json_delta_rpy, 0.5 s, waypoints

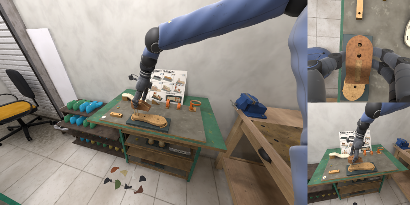R 706 -13 157, 14 26 -95, 90 -43 2, 49, tips 0 -36 176, 15 36 178, -15 35 178. Base. Head -9 30. Camera 145 -18 474, 85 -14 -50, -16 -99 0

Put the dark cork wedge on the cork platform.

{"arm": {"position": {"x": -0.9, "y": 3.3, "z": -13.1}, "rotation": {"roll": 0.3, "pitch": 0.1, "yaw": -0.5}, "grip": 0.22, "thumb": {"thumb_x": 0.0, "thumb_y": 30.5, "thumb_z": -10.8}, "index": {"index_x": 0.0, "index_y": -25.0, "index_z": -7.0}, "middle": {"middle_x": 0.0, "middle_y": -24.0, "middle_z": -7.0}}, "head": {"pan": 0.1, "tilt": 0.1}}
